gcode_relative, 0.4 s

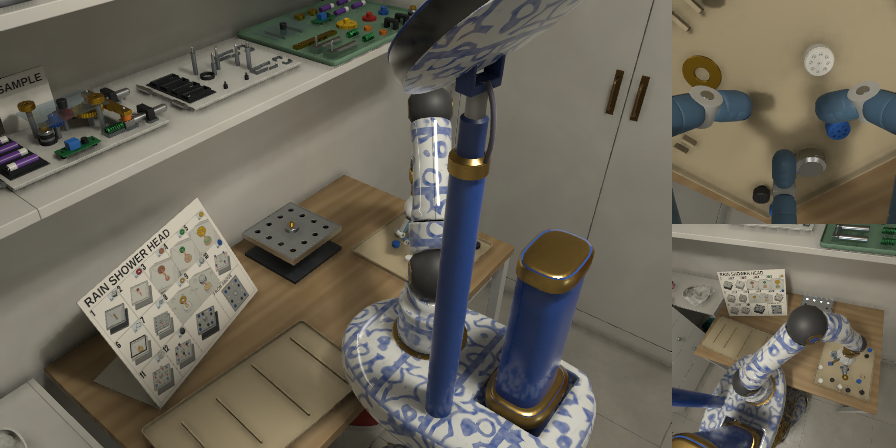R 325 -354 63, 0 0 -100, 97 26 0, 46, tips 0 -31 135, 27 15 133, -27 16 133. Base. Camera -408 829 1118, 53 -61 -59, -76 -65 -2

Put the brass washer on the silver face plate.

G91 G1 X-47.9 Y-35.1 Z-17.6 A0.0 B-0.2 C-5.2 S42.9
M100 (thumb) 0.0 -1.0 -3.8
M100 (index) -1.0 -0.7 -0.1
M100 (middle) 1.1 -0.9 0.0
